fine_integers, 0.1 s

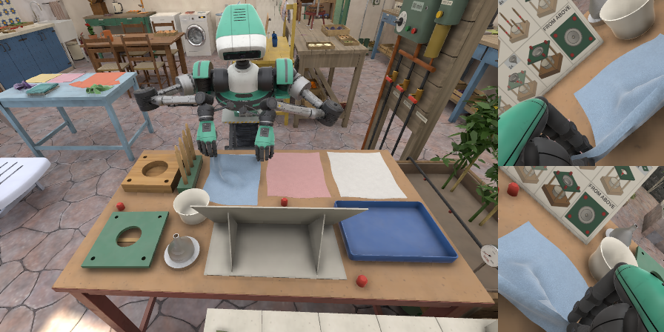R 505 -111 118, -1 2 -100, 100 9 -1, 0, tips 16 38 125, 20 51 126, 4 48 126, -12 47 121, -28 49 109. L 502 79 90, -1 -3 -100, -99 14 1, 0, tips 15 -39 124, 21 -51 126, 4 -48 126, -12 -47 122, -28 -49 110. Base. Camera 1293 76 696, -77 -4 -63, -3 100 -3
50535,-11129,11760,-21017,-23082,-146,0,1583,3844,12459,2046,5109,12571,440,4832,12594,-1240,4707,12149,-2769,4899,10917,50186,7939,8993,20434,-23439,239,0,1526,-3852,12447,2063,-5129,12588,433,-4843,12575,-1238,-4651,12186,-2806,-4915,10952,0,0,0

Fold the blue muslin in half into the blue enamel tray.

49036,-11126,10323,-20910,-22988,106,0,1641,5398,11924,2029,4199,12241,443,4304,12352,-1240,4701,12150,-2768,4895,10917,48886,7865,7704,20377,-23367,-17,0,1635,-5294,11853,1978,-4056,12168,474,-4281,12278,-1239,-4645,12186,-2797,-4912,10952,4,1,-3
